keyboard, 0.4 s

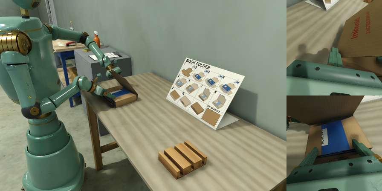R -227 537 1161, 66 56 50, 61 0 -79, 110. L -162 528 1337, 62 60 -51, -67 5 -74, 0. Base. Camera 592, 0 43 90, 100 1 0

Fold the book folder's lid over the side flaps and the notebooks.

L> a19 r4 s16 i3 j1
